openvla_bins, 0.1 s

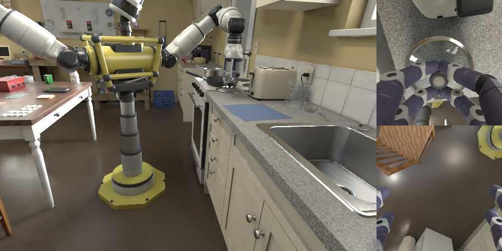R -867 -291 699, -3 93 38, 79 -21 57, 202, tips 29 -117 235, 29 116 235, -29 116 235, -29 -116 235. L 274 -281 1364, -3 93 37, -3 37 -93, 0, tips 30 9 234, 29 -11 234, -29 -10 234, -29 9 234. Camera 1246, 3 -93 -38

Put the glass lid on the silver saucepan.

128 128 128 128 128 128 255 128 128 128 128 128 128 128 128 128 128 128 128 129 118 127 128 128 128 1 128 128 128 128 128 128 128 128 128 128 128 128
